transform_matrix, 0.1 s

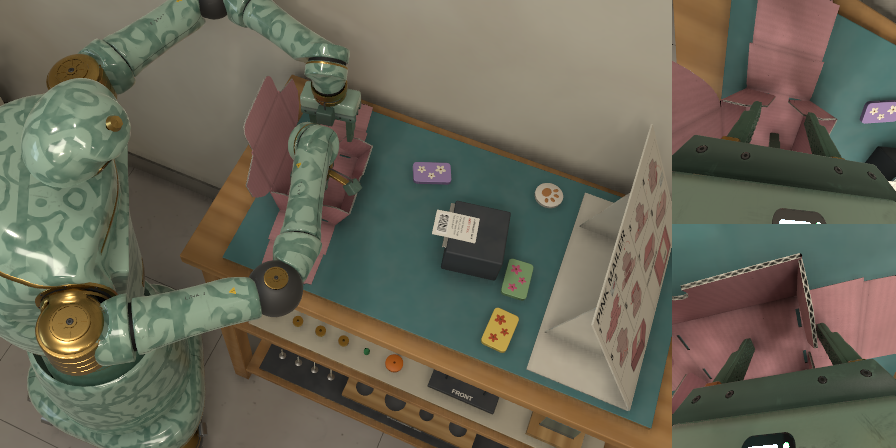R 524 78 27, 0 0 -100, -42 -91 0, 88. L 579 208 92, 6 -2 -100, 90 -42 6, 61. Base. Camera 437 -708 1358, 8 48 -87, 99 -14 1
right matrix: 0.909 -0.416 0.004 0.524 -0.416 -0.909 0.000 0.078 0.004 -0.001 -1.000 0.027; gripper: 0.088
left matrix: 0.421 0.905 0.062 0.579 0.907 -0.421 -0.016 0.208 0.011 0.063 -0.998 0.092; gripper: 0.061
base: 0.000 0.000 0.000

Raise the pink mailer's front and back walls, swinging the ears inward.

right matrix: 0.909 -0.417 0.000 0.524 -0.417 -0.909 -0.001 0.078 0.000 0.001 -1.000 0.016
left matrix: 0.423 0.906 0.027 0.574 0.906 -0.422 -0.013 0.211 0.000 0.030 -1.000 0.077; gripper: 0.057
